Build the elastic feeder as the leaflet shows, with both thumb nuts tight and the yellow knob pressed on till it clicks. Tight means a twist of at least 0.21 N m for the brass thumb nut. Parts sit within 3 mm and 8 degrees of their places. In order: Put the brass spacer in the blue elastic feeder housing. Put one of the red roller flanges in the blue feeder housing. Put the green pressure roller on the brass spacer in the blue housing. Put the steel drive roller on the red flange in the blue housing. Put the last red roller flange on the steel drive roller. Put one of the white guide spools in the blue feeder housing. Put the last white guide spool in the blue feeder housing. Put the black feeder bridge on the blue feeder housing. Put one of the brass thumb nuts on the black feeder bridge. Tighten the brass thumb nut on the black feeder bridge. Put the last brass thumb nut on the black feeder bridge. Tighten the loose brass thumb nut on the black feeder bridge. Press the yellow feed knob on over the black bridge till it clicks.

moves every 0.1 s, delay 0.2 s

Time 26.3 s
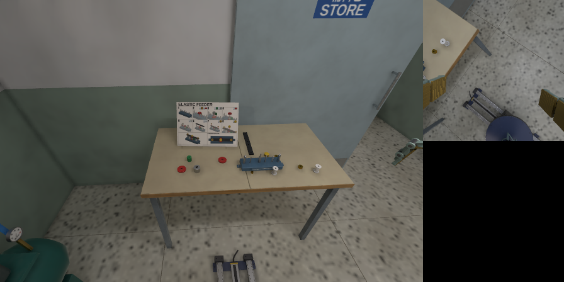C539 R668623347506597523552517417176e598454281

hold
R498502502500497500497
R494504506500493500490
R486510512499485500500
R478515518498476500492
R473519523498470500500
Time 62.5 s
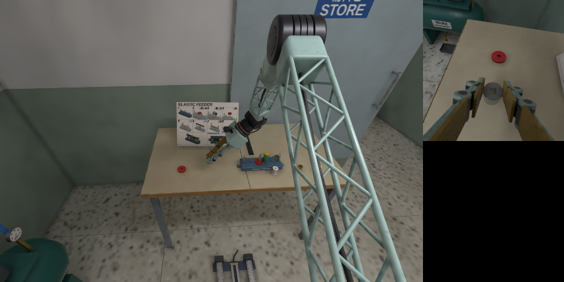C539 R498691451433574496494500600039e551529390

R556486506500504500500
R557485507499504500500
R556486507499503499500
R556487506500503499500
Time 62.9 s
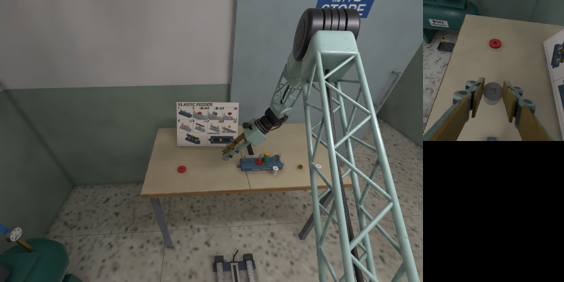C539 R522685453432573501501500600039e567526387

R557487506500504499500
R557486506500504500500
R556486506500504500500
R554488507500504500500
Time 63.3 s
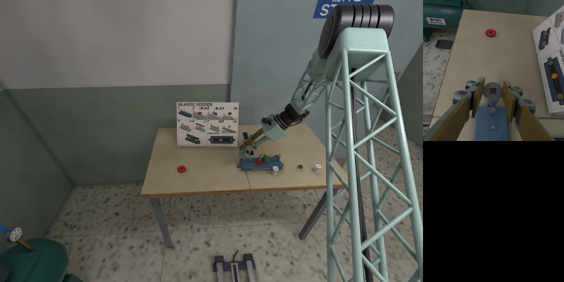C539 R546679455433574504506500600039e582524383

R548497506500503500500
R539507505500503500500
R522514503
R508513501
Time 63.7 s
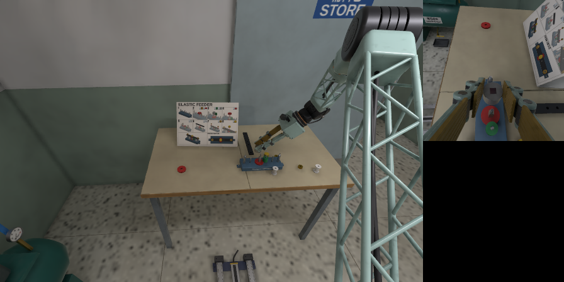C539 R569677458432573507511501599039e598526379

R500508500
hold
hold
hold
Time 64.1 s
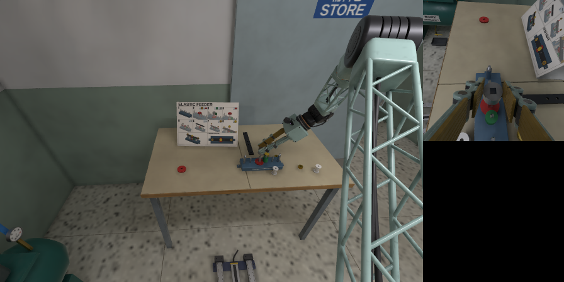C539 R571681458432573508512500599039e600529380

R500502500
R501505500
R501507500
R500508500
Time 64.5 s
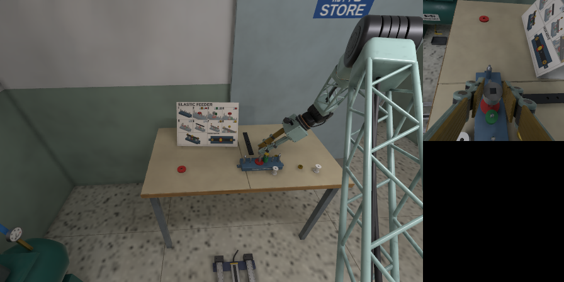C539 R571681458433574508512500599039e600529380

R500509500
R500510500
R500510500
R500510500
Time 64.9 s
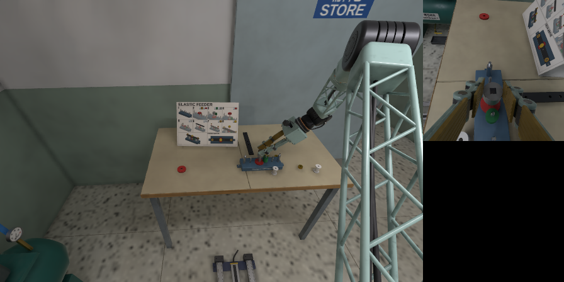C539 R571685458433574508512500599039e601532381

R500513500
R501516500
R501518500
R501517500
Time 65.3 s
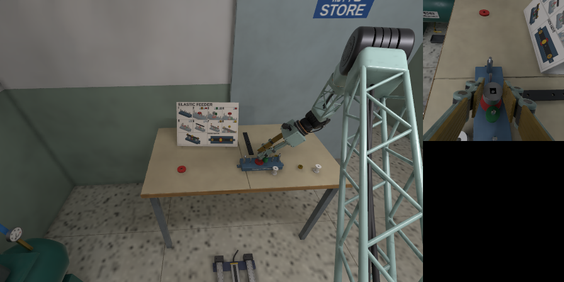C539 R571691458433574508512500599039e601535383

R500514500
R500510499
hold
hold
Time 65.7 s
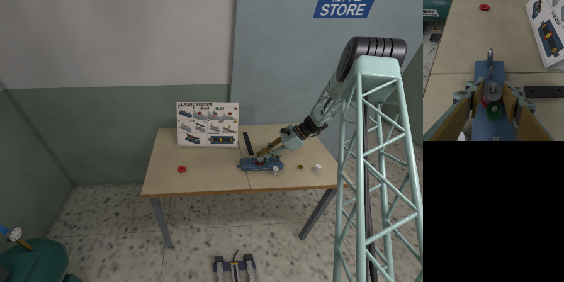C539 R571698458432573507512501599039e602541385

R500500500
hold
R500501500500500500514
R500501500500500500511
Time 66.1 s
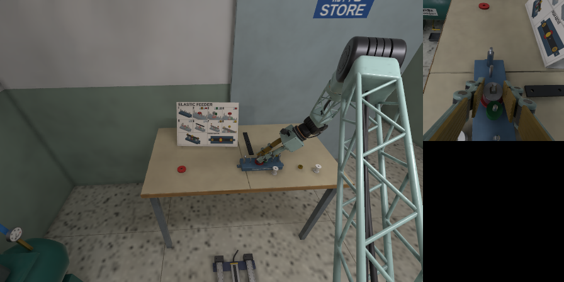C539 R571698458433574508512500599039e602541385

hold
hold
R499499500
R499493500
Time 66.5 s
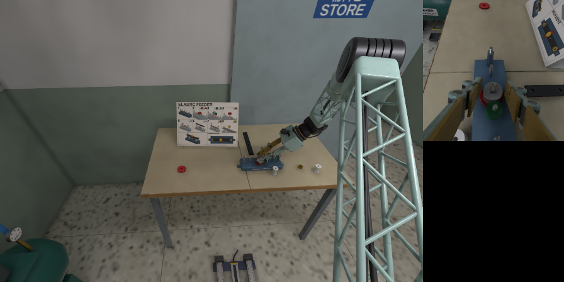C539 R571698458433574508512500599050e602542386

R496487499
R481483498500501499500
R464486497500501499504
R448494496500501500500
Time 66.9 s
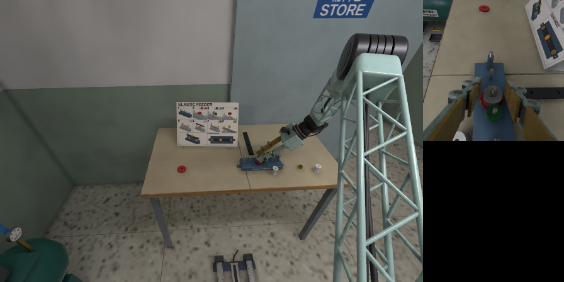C539 R570695458433574508512500599050e601539385

R442501496500501500506
R439505495
R438505495500501501503
R438505495500502501500
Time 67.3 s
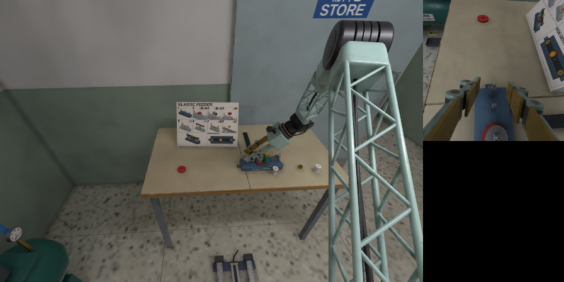C539 R548693456434574510514500599057e589532386

R438505494500502501503
R439505494
R439505495500501500500
R438506495500501500500
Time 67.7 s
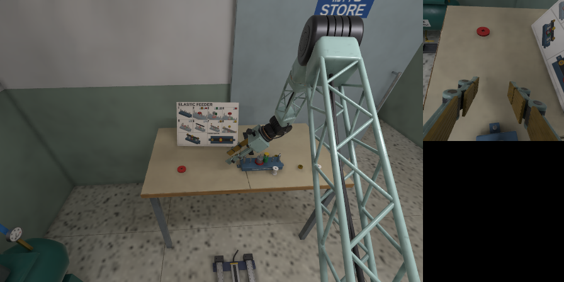C539 R522695454433574511516500599063e572530388

R438505494500502501505
R439506494
R439505495501502501503
R438505495
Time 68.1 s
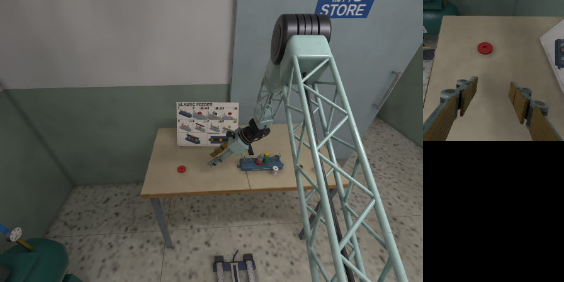C539 R496697452434574512518501598068e553529390

R440505495
R444505495500502500500
R450504496
R463502497501501501500
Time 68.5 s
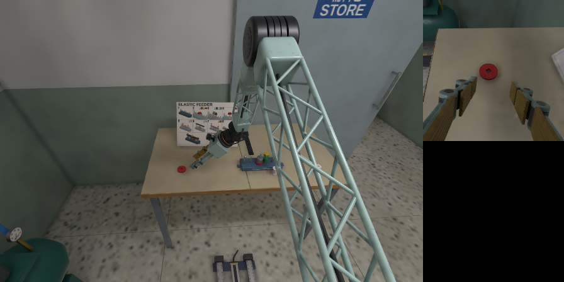C539 R471700450434574513519500598071e534530390

R477502499501501501503
R491501500
hold
hold
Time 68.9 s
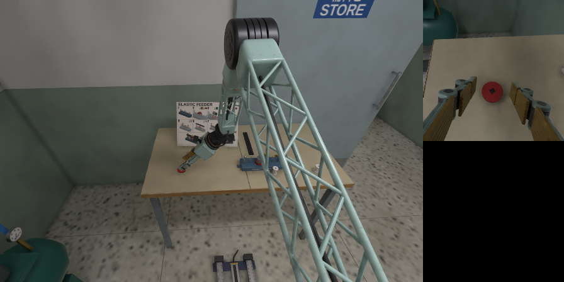C539 R457701449434574514522500598074e521531389

hold
hold
hold
R498504501500499500500
R496509501
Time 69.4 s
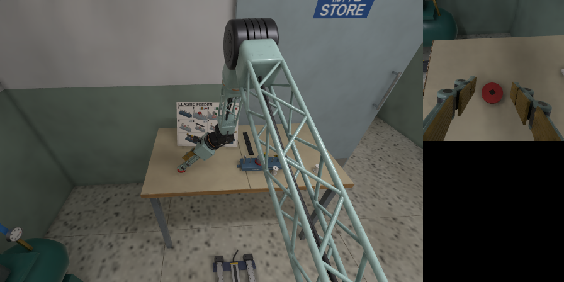C539 R457701449434574515522500598074e521531389

R493517502500499501500
R491522502
R492520502
R495513501501500500500
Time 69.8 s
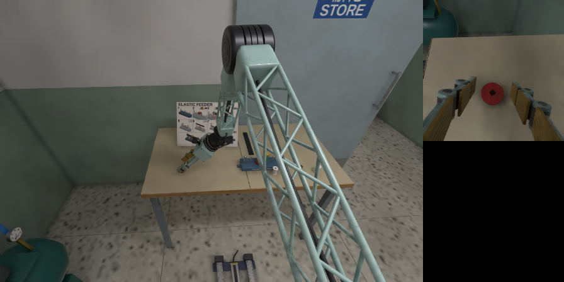C539 R455706450433573513520500598074e520535391

R499505500
hold
R500500500
R500500500500500500475
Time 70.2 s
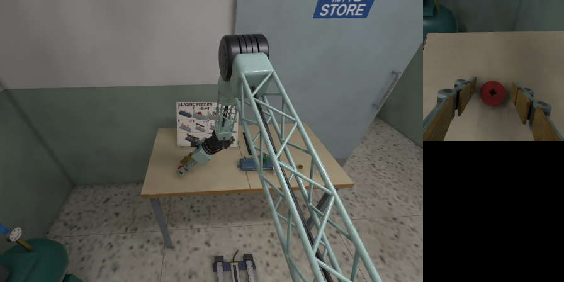C539 R453711450433573514520500598074e518541393

hold
hold
hold
hold
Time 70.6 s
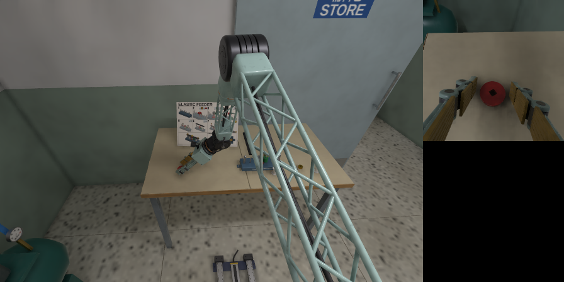C539 R453711450433573514520500598064e518541393

hold
hold
R500500500500500500496
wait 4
R501493500
R504486500
R516478501500502500500
R530476502499503500500
